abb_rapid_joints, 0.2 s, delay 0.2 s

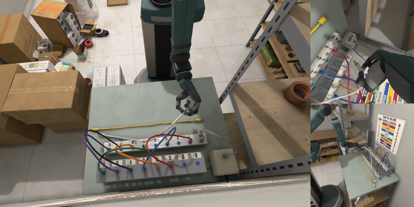R joints -11 42 127 -60 -71, 626 79 192, 78 -43 -44, 50 86 4, 0, tips 18 36 106, 19 54 108, 7 45 63. Torso joints 707. Base. Camera 884 -10 827, -44 -3 -90, -1 100 -3
MoveAbsJ [-10.7,42.5,126.9,-60.1,-71.4], vmax, fine, tool0;
g_MoveTo 0.0;
Set_thumb [17.5,36.3,105.8];
Set_index [18.8,53.7,108.3];
Set_middle [6.6,44.7,62.7];
Set_torso [707.4];
Set_base [0.0,0.0,0.0];

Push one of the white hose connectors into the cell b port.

MoveAbsJ [-8.7,46.4,116.3,-57.3,-79.3], vmax, fine, tool0;
g_MoveTo 0.1;
Set_thumb [18.6,42.6,102.8];
Set_index [20.0,47.2,104.3];
Set_middle [6.5,44.8,63.1];
Set_base [-0.1,0.0,0.0];
